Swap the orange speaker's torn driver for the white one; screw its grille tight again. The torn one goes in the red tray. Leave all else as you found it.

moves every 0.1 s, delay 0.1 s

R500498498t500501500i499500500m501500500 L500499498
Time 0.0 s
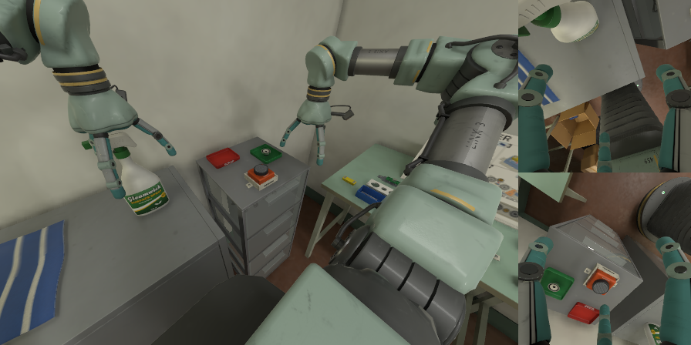C539 R538572374500600500429500430142t500418647i571541647m429541647e593513329 L432555324500600500571500570142t500582647i571459647m429459647e412509257

R502499498500507500500i498499501m502499501 L500499494
R505501497500518500500t500509503i488493504m512493504 L501499487
R512504496500528500500t500504500i497498500m503498500 L502499473
R519508494500535500500t500504499i498499498m502499498 L503498458
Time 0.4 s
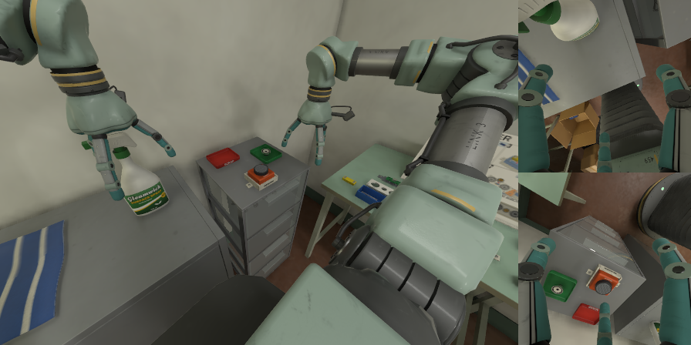C539 R540573374500600500420500440132t500424648i563537649m437537649e594514329 L433555322500600500571500570142t500582647i571459647m429459647e410509255

R527511492500538500500t500507498i496497497m504497497 L503498446
R534514490500539500500t500504501i494497501m506497501 L503498438
R538516490500539500500t500513502i483490503m517490503 L503499435
R540517489500538500500t500503500i496498500m504498500 L504499435
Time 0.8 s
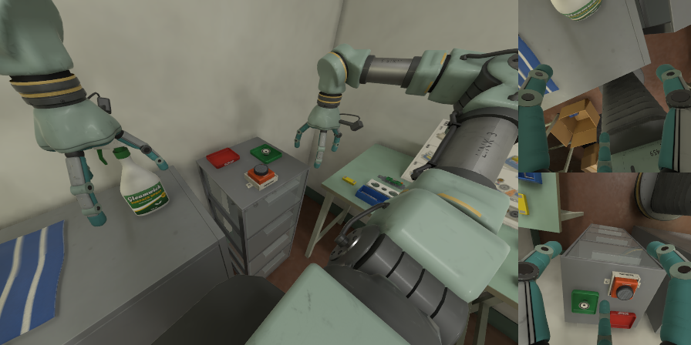C539 R549577372499600500403499476117t500431648i557533649m443533649e601519325 L434555305500600501571500570142t500582647i571459647m429459647e400508244

R540517490500538499500t500507498i495497498m505497498 L503499443
R541517490500538499500t500505498i498499497m502499497 L502499454
R539517490500539499500t500507499i499499499m501499499 L501499469
R536516491500539499500t500503500i497498500m503498500 L501499482
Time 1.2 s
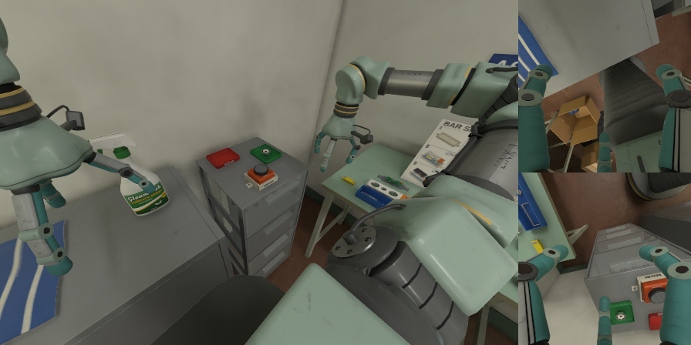C539 R561583370500600500401500516102t500440646i551530647m449530647e608521318 L435555291500600501571500570142t500582647i571459647m429459647e393508235

R530513492500539500500t500504501i490494500m510494500
R522509493500538500500t500501500i497499500m503499500e510507488
R514505495500532500500t500504500i494497500m506497500
Rt500501500i503502500m497502500
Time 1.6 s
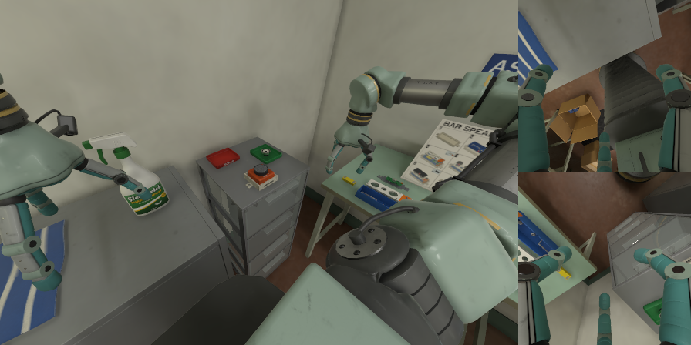C539 R569586369499600500415500553092t500443647i546527647m454527647e612523312 L435555289500600500571500570142t500582647i571459647m429459647e392508234

hold
R501499498
hold
hold
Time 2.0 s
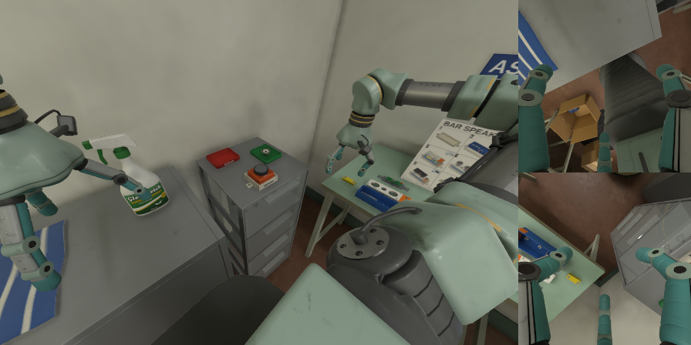C539 R569587368500600500420500560096t500444647i548528647m452528647e612523312 L435555289500600500571500570142t500582647i571459647m429459647e392508234

hold
hold
L500499498
R500497497 L500498497
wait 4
B500500501
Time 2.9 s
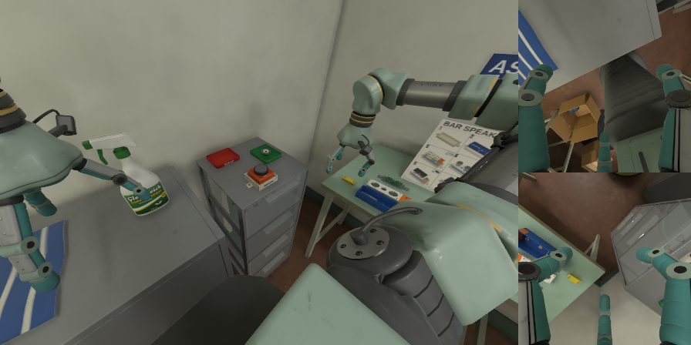C539 R569586368500600500420500560096t500444647i548528647m452528647e612523312 L435555289500600500571500570142t500582647i571459647m429459647e392508234

B501500509
L500499498 B503499523
B505499540
B507499555
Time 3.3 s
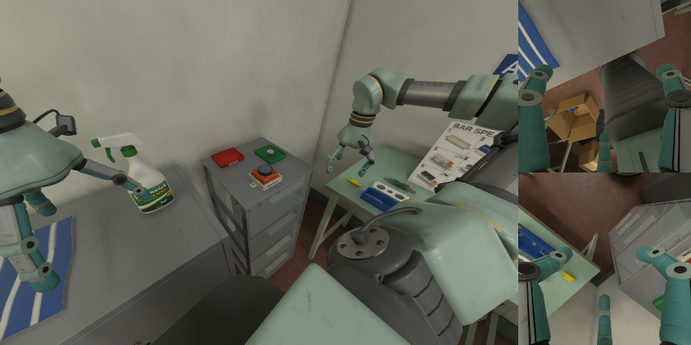C539 R569586368500600500420500560096t500444647i548528647m452528647e613523310 L435555289500600500571500570142t500582647i571459647m429459647e392508235

B508499566
B509499571
B509499572
B509499568
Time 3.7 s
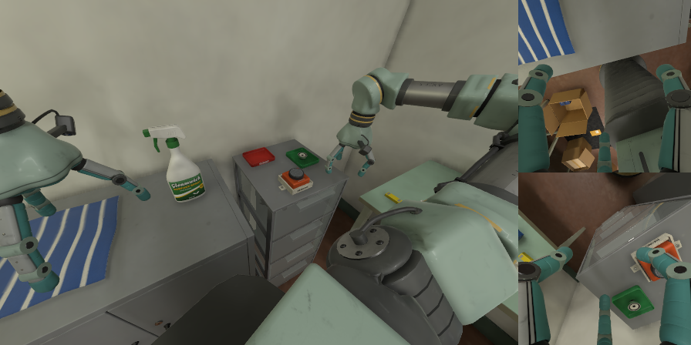C539 R569586368500600500420500560096t500444647i548528647m452528647e612523312 L435555288500600500571500570142t500582647i571459647m429459647e392508233

B507499560
R501498498 B506499548
B504499532
B502499515
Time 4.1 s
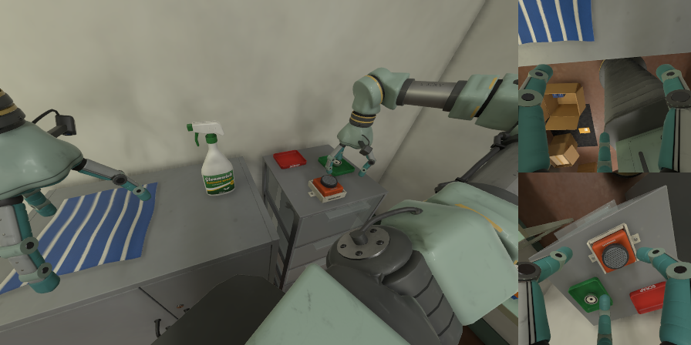C539 R570586368500600500420500560096t500444647i548528647m452528647e613523311 L435555288500600500571500570142t500582647i571459647m429459647e393508234

hold
hold
hold
hold
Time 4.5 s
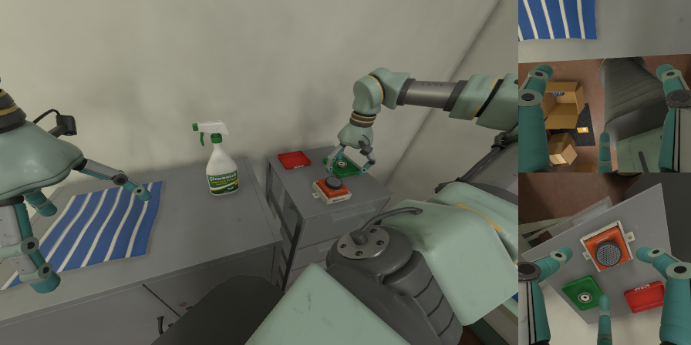C539 R570586368500600500420500560096t500444647i548528647m452528647e612523312 L435555288500600500571500570142t500582647i571459647m429459647e392508234

hold
R499504500500514500500t500501500i499499500m501499500
R499511500500528500500t500506500i493496500m507496500
R498523502500540500500t500504500i497498500m503498500
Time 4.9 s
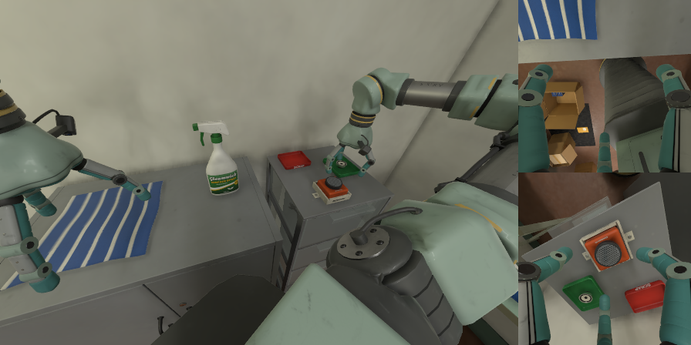C539 R570587368500600500423500564094t500444647i548528647m452528647e612523312 L435555289500600500571500570142t500582647i571459647m429459647e392508234

R497533503500543500500t500508500i496497500m504497500e502524513
R497531503500536500500t500503500i496497500m504497500e505535513
R497524502500526500500t500504500e507545512
R499515501500518500500e507553511
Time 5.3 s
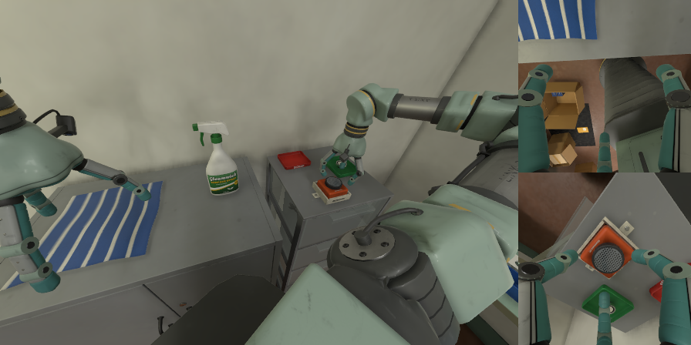C539 R569596369500600500455500590081t500451647i542524647m458524647e613529314 L435555289500600500571500570142t500582647i571459647m429459647e392508234

R498510500501514500500t500509499i491495499m510495499e505554510
R498508500501513500500t500503500i498499500m502499500e502555511
R497507500501512500500t500507499i492496499m508496499e499549511
R497507501500512500500t500498500i503502500m497502500e496545511 Le501500501
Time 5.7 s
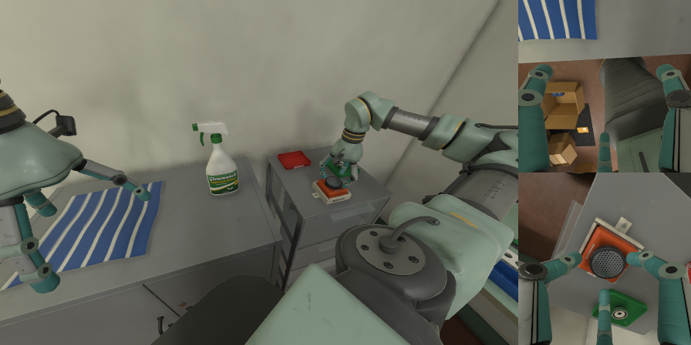C539 R568601370499600500472500596067t500458647i536521646m464521646e615549317 L435555288500600500571500570142t500582647i571459647m429459647e392508234

R498507501500512500500e495540510 Le501500501
R498507501500513500500e493541509
R499506500500515500500e492540509
R499506499500517500500e491540508
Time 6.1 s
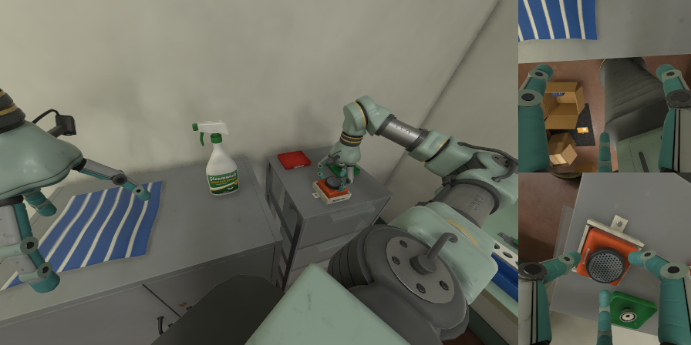C539 R568603370500600500483500599073t500456647i539522646m462522646e615558319 L435555289500600500571500570142t500582647i571459647m429459647e392508233

R499506499500519500500e490536508
R498506499500518500500t500504500i496498500m503498500e490532507
R498504499500514500500t500512500i490494500m510494500e492521506
Rt500512500i490494500m510494500
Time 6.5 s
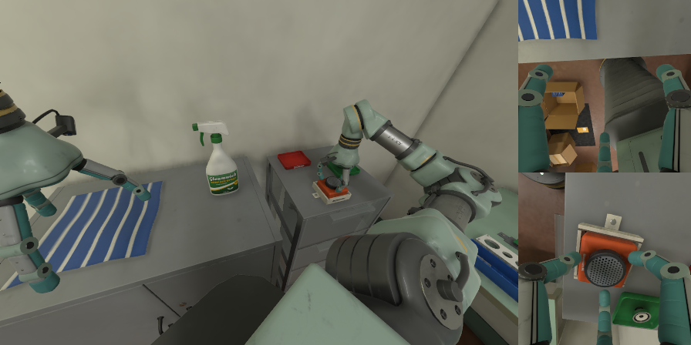C539 R568606370500600500503500600065t500460647i535520646m465520646e612571321 L435555288500600500571500570142t500582647i571459647m429459647e392508233

Rt500501500i499499500m501499500
R500498499t500505498i493496498m507496498
Rt500513495i484491494m516490494
Rt500520493i476486490m524486490
Rt500518494
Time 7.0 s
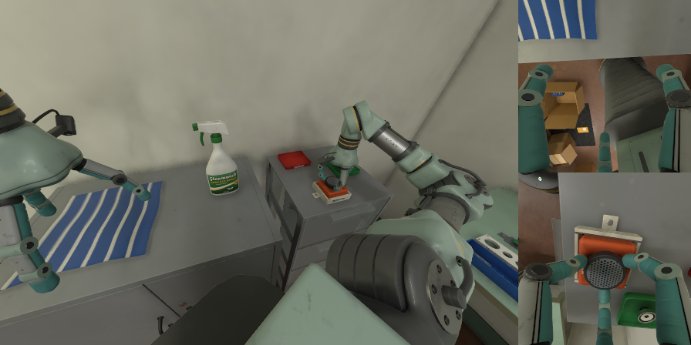C539 R568606370500600499507501600052t500466646i530516646m470517646e611572321 L435555288500600500571500570142t500582647i571459647m429459647e392508233

hold
Ri478488491
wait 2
R500498498501478500500
R500498498501455500500
R500498498501435500500e506478497
R500498499501426500500i480486491m525490490
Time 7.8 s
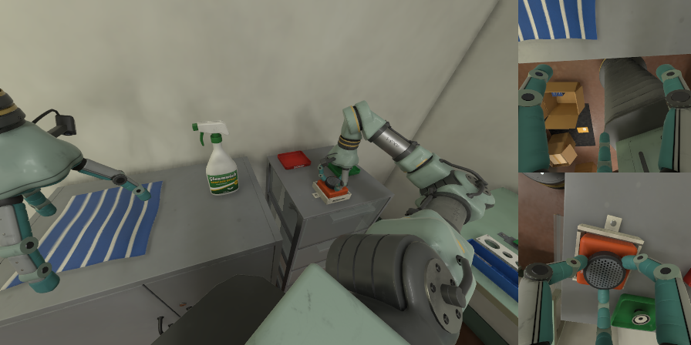C539 R568606370500600500483500599052t500466646i528519646m468515646e612570321 L435555288500600500571500570142t500582647i571459647m429459647e392508233

R500498499500423500500i482483491m526493490
R500498499500423500500
R499498499500423500500e501485501
R499498499501422500500
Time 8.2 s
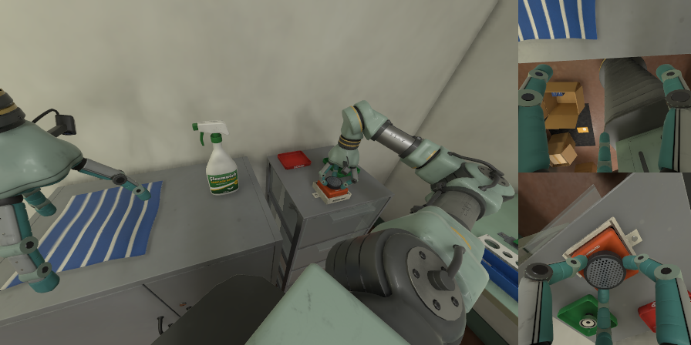C539 R568606370500600500425500566052t500466646i530518646m470516645e614564320 L435555289500600500571500570142t500582647i571459647m429459647e392508234

R499498498501422500500i479484490m523491491e500491501 L500499498
R499498498501422500500
R499498498501422500500
R500498498501422500500
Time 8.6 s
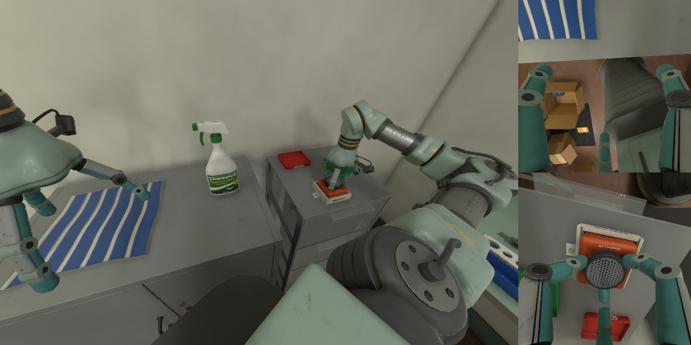C539 R568605370500600500402500481052t500466646i530517646m471516645e614560319 L435555288500600500571500570142t500582647i571459647m429459647e392507233

R500498498500422500500e501490499
R500498498500423500500
R500498498500423500500
R500498499501423500500e500492500
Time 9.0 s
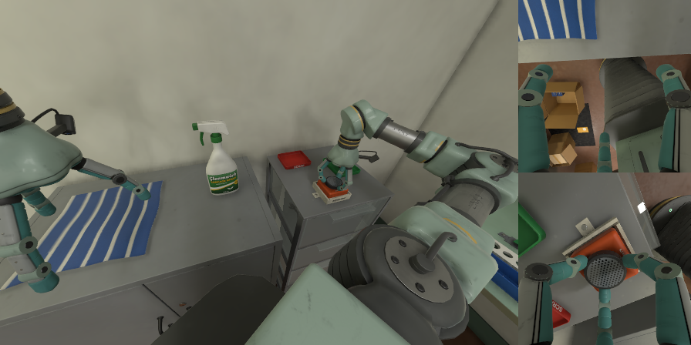C539 R568606370500600500446500416052t500466646i531517646m471517645e615557319 L435555288500600500571500570142t500582647i571459647m429459647e392508233

R500498499501422500500
R500498499501422500500
R500498498500422500500e500491500
R500498498500422500500
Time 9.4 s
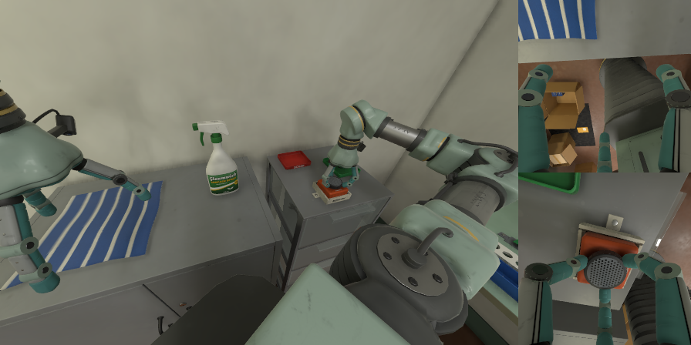C539 R568605370500600500523500403052t500466646i531517646m471517645e615554319 L435555288500600500571500570142t500582647i571459647m429459647e392508234

R500498499500422500500
R500498499500422500500e500492500
R500498499500423500500
R500498499500423500500
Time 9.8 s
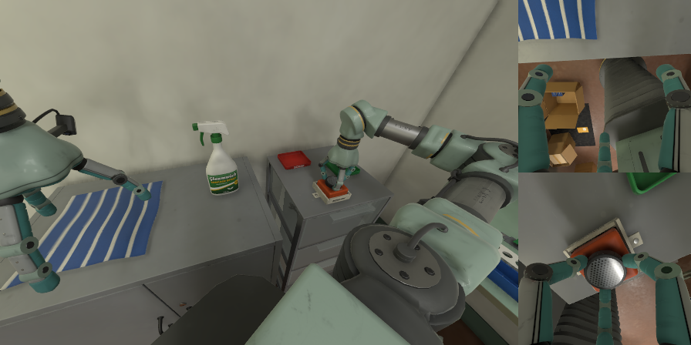C539 R568605370500600500586500450052t500466646i531516646m472518645e615551318 L435555289500600500571500570142t500582647i571459647m429459647e392508234

R500498499500423500500e499493501
R500498499500422500500i477486490
R500498499500422500500m521488491
R500498499500422500500e498492502
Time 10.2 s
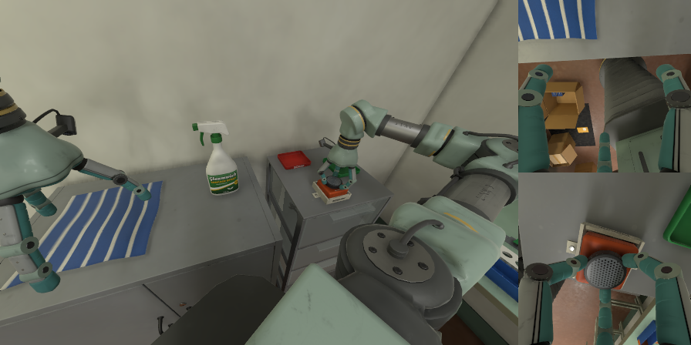C539 R568605370500600500596500527052t500466646i531516646m472518645e615548318 L435555289500600500571500570142t500582647i571459647m429459647e392508234

R500498499500422500500
R500498499500422500500
R500498499500422500500e498493502
R500498499500426500500t500513496i482490494m516491495
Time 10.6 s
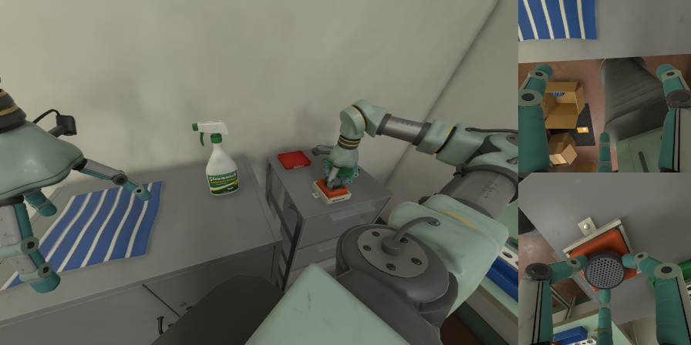C539 R568605370500600500556500583052t500466646i531516646m471517645e615546318 L435555289500600500571500570142t500582647i571459647m429459647e392508234

R500498498500445500500t500505499i494496499m506497499
R500498498500467500500t500499500i501500500m500501500
Rt500498500i502501500m499501500
Rt500497500i503501500m498502500
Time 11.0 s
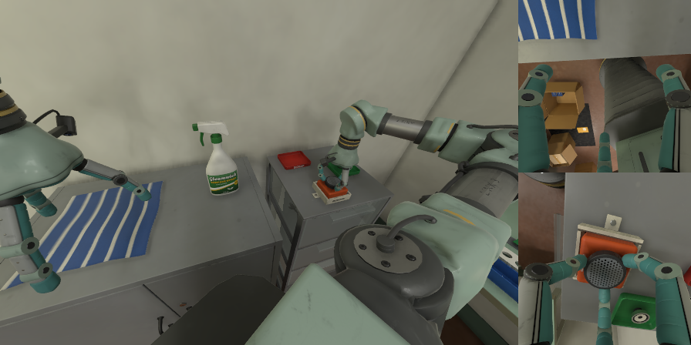C539 R568605370500600500495500600055t500465646i531517646m470517646e615544318 L435555289500600500571500570142t500582647i571459647m429459647e392508234

R500498499500498500500t500497500i504501500m497502500
Rt500494500i505503500m494504500
R500499499
hold
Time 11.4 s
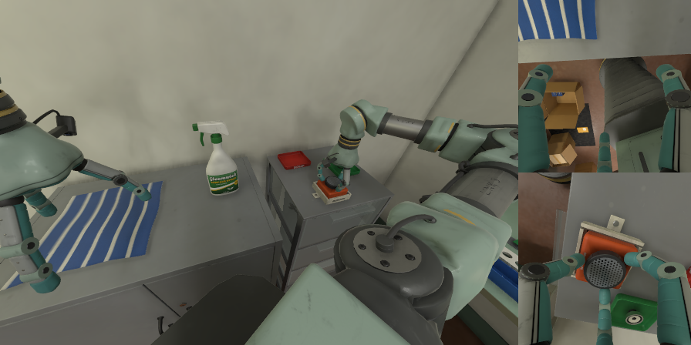C539 R568605370500600500490500599066t500459646i536520646m465521646e615544318 L435555288500600500571500570142t500582647i571459647m429459647e392508234

Rt500498501i501502501
hold
hold
R500498498500508500500
R500498498500518500500
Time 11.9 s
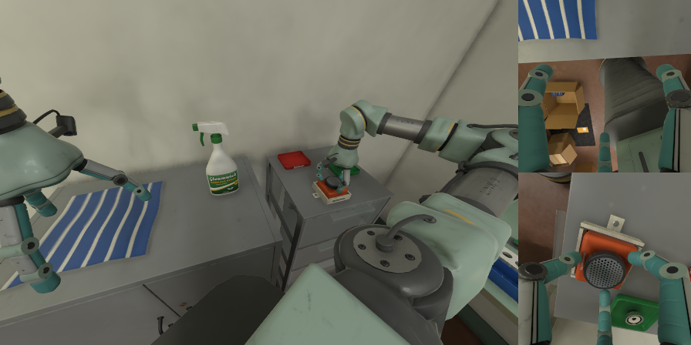C539 R568605370500600500490500600071t500456647i538522647m463522646e615544318 L435555288500600500571500570142t500582647i571459647m429459647e392508234

R500498498500536500500
R500498498500553500500e500509502
R500499499500565500500
R500498499500571500500
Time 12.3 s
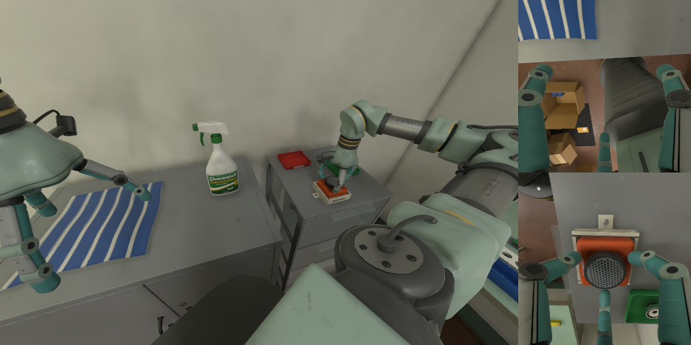C539 R568605370500600500535500594071t500456647i538522647m463522646e615546318 L435555288500600500571500570142t500582647i571459647m429459647e392508234

R500499499500574500500e500510502
R500498499500575500500
R499498498500576500500
R499498498500575500500e499510503
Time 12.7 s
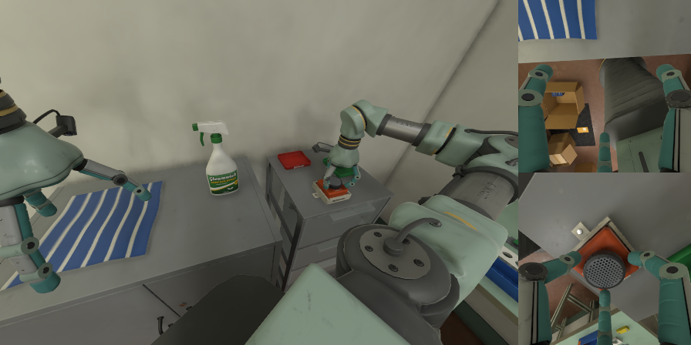C539 R568605370500600500591500543071t500456647i538522647m463522646e615548318 L435555288500600500571500570142t500582647i571459647m429459647e392508234

R500498498500575500500
R500499499500575500500
R500498499500576500500e500511502
R500499499500576500500
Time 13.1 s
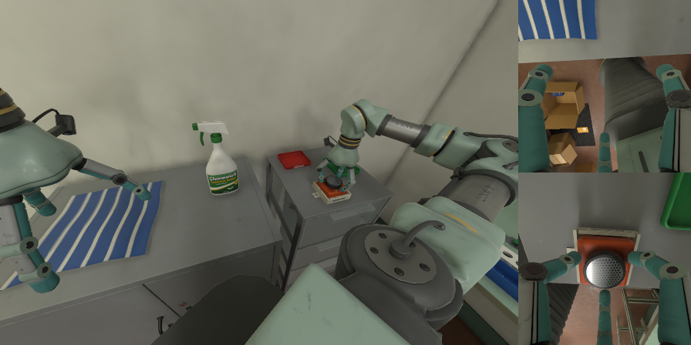C539 R568605370499600500594500466071t500456647i538522647m463522646e615550318 L435555288500600500571500570142t500582647i571459647m429459647e392507234

R500498499500576500500
R500499498500575500500e499510504
R500498498500575500500
R499498498500575500500
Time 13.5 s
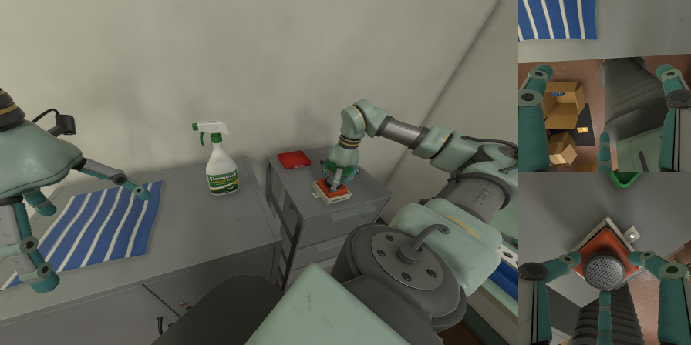C539 R568605370499600500543500410071t500456647i538522647m463522646e615554318 L435555288500600500571500570142t500582647i571459647m429459647e392508234

R500498499500575500500e498510504 Le501500502
R500499499500575500500
R500499499500576500500
R500499498500576500500e496510505
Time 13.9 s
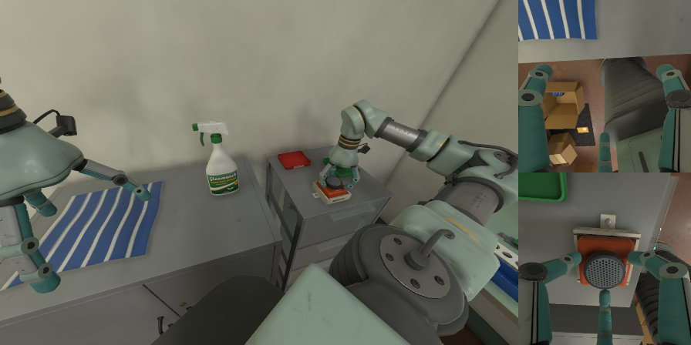C539 R568605370500600500476500403071t500456647i538522647m463522646e615556319 L435555288500600500571500570142t500582647i571459647m429459647e392508234

R500498498500576500500
R500498498500575500500
R500498499500575500500e496511505
R500498499500575500500
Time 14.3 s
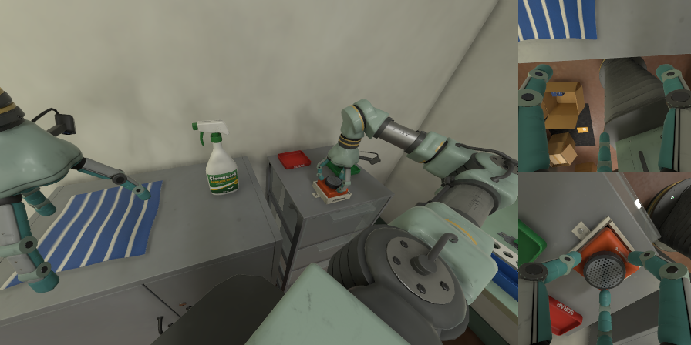C539 R568605370500600500414500448071t500456647i538522647m463522646e615558319 L435554288500600500571500570142t500582647i571459647m429459647e392507233

R500498499500575500500
R500498498500575501500
R500499498500576501500e497513502
R500498498500576501500
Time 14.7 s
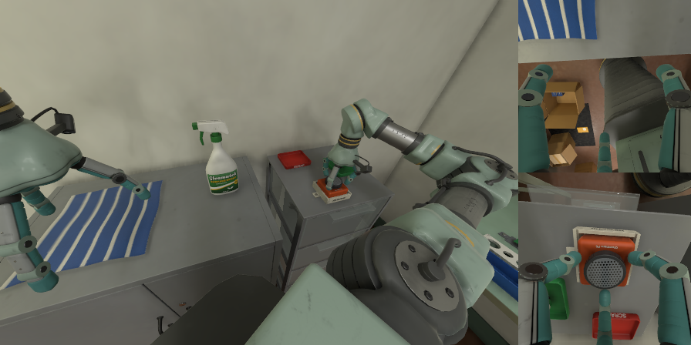C539 R568604370500600500403500524071t500456647i538522647m463522646e614561320 L435554288500600500571500570142t500582647i571459647m429459647e393507233

R500498499500576500500e498507502
R500499499500573500500
R500499499500563500500
R500498499500552500500
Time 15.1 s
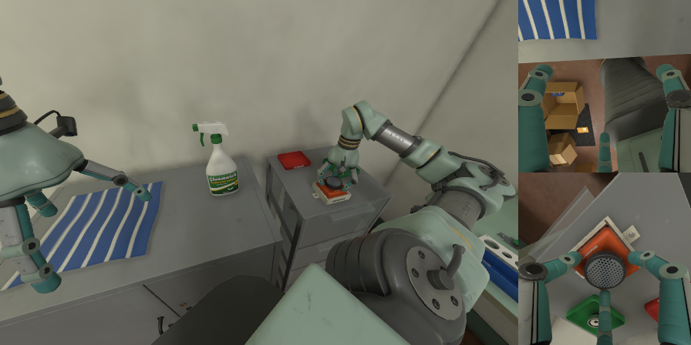C539 R568606370500600500454500589071t500456647i538522647m463522646e613565320 L435555288500600500571500570142t500582647i571459647m429459647e392508234

R500498498500543500500e496510504
R500498498500538500500t500501500i499499500m500499501e494518505
R500499499500534500500t500504499i496497499m503498500
R499499499500531500500t500501500i499499500m501499501
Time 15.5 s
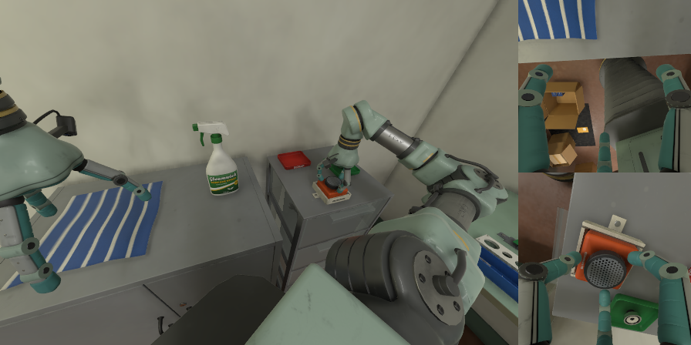C539 R568605370500600500496500600069t500457647i537521647m463521647e612569321 L435555288500600500571500570142t500582647i571459647m429459647e392508234

R499500499500523500500
R498499499t500499500m499500500
hold
Rt500502500i498499500m502499500
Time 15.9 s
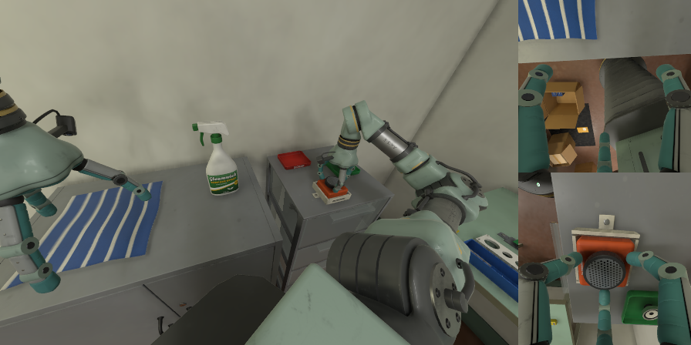C539 R567606370500600500515500599068t500458647i537521647m463521647e610574322 L435555288500600500571500570142t500582647i571459647m429459647e392508233

R500498498500501501500t500510500i491495500m510495500
Rt500503499i495498499m505498499
Rt500501500i499500500m501499500
Rt500501500i498499500m501499500
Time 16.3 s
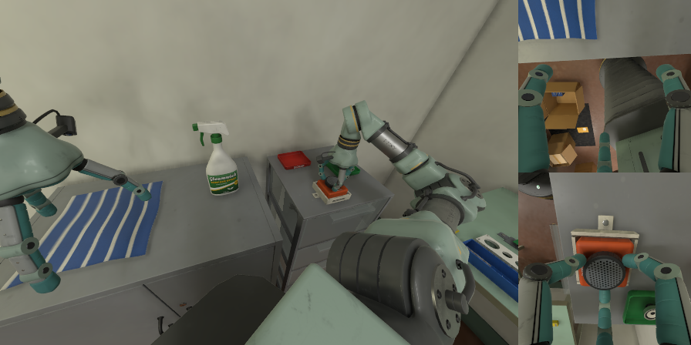C539 R567606370499600500517500599058t500462646i532518646m468519647e610575322 L435555288500600500571500570142t500582647i571459647m429459647e392508234

Rt500510498i489493497m512493497
Rt500517495i479488492m521488492
Rt500521493i475486489m526485488
R500498499
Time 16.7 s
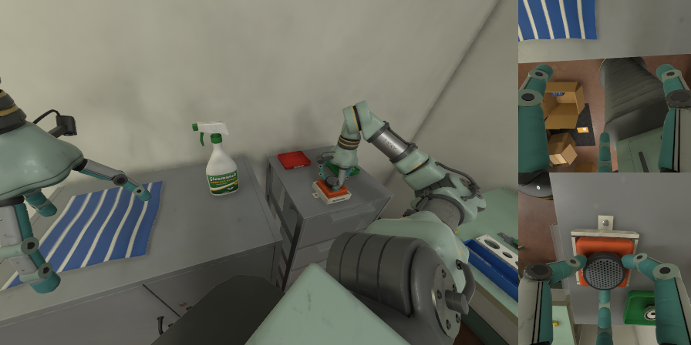C539 R567606370499600500517500599053t500465646i529517646m470517646e610575322 L435555288500600500571500570142t500582647i571459647m429459647e392508233

Rm525486489
hold
hold
R500498498500477499500
R500498498501455499500e506479498
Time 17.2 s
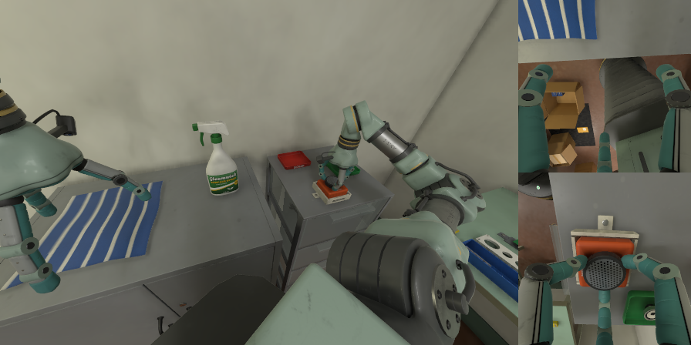C539 R567606371499600500516500599052t500466646i529517646m470517646e610575322 L435555288500600500571500570142t500582647i571459647m429459647e392508233

R500498498501435499500
R500498499500427500500
R499498499500424500500
R499498499500423500500
